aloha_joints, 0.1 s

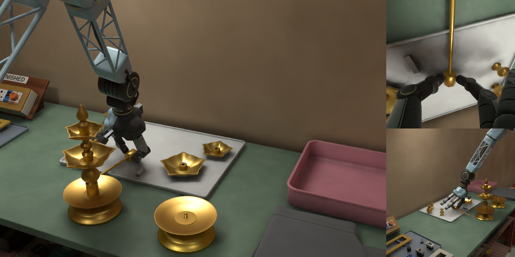R joints -18 45 12 105 0 12 -76, 697 370 37, 21 27 -94, -21 95 22, 26, tips 0 -27 176, 30 124 157, 0 23 178, -30 125 157. Torso joints 489. Base. Camera 47 -746 780, 55 69 -46, 78 -63 -2
[-0.309, 0.791, 0.214, 1.837, 0.003, 0.211, -1.329, 0.17, 0.000, -0.027, 0.176, 0.030, 0.124, 0.157, 0.000, 0.023, 0.178, -0.030, 0.125, 0.157, 0.489, 0.000, 0.000, 0.000]

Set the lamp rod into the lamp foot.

[-0.301, 0.796, 0.223, 1.835, 0.005, 0.214, -1.332, 0.06, 0.000, -0.012, 0.170, 0.030, 0.121, 0.160, 0.000, -0.001, 0.168, -0.030, 0.120, 0.161, 0.489, 0.000, 0.000, 0.000]
